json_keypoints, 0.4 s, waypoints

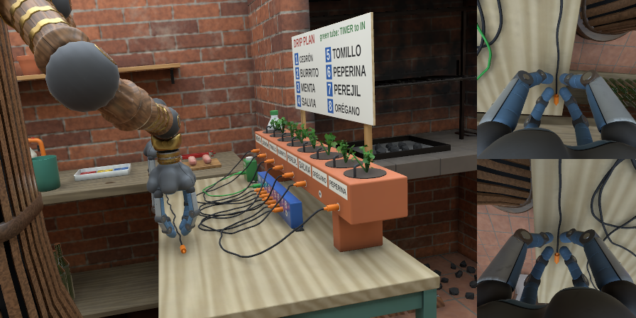R 397 -175 42, 0 0 -100, 78 -63 0, 26, tips 0 -23 179, 23 0 179, 0 23 179, -23 0 179. L 368 350 42, 0 0 -100, -65 -76 0, 25, tips 0 22 179, 23 0 179, 0 -23 179, -23 0 179. Base. Camera 402 -1271 434, 15 97 -20, 98 -17 -9
{"right": {"points": [396.6, -174.5, 161.7, 379.0, -160.3, 41.7, 414.6, -189.2, 41.8], "thumb": [0.0, -22.7, 179.2], "index": [22.8, 0.1, 179.1], "middle": [-0.1, 22.8, 179.1], "ring": [-23.0, 0.2, 179.1]}, "left": {"points": [368.4, 349.3, 161.7, 353.7, 332.3, 41.6, 383.2, 366.7, 41.7], "thumb": [0.0, 22.3, 178.9], "index": [22.6, -0.3, 178.8], "middle": [-0.3, -22.7, 178.8], "ring": [-22.7, -0.4, 179.3]}, "base": [0.0, 0.0, 0.000]}

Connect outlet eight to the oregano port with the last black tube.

{"right": {"points": [401.7, -199.8, 147.4, 384.6, -185.0, 27.3, 419.3, -214.8, 27.4], "thumb": [0.0, -22.2, 179.0], "index": [22.9, -0.1, 179.3], "middle": [0.0, 23.2, 179.3], "ring": [-22.9, 0.3, 179.1]}, "left": {"points": [365.4, 378.4, 147.5, 349.9, 361.5, 27.5, 380.7, 395.6, 27.5], "index": [23.2, -0.1, 179.1], "middle": [-0.2, -22.9, 178.7], "ring": [-23.4, -0.3, 179.3]}, "base": [0.2, 0.0, 0.000]}
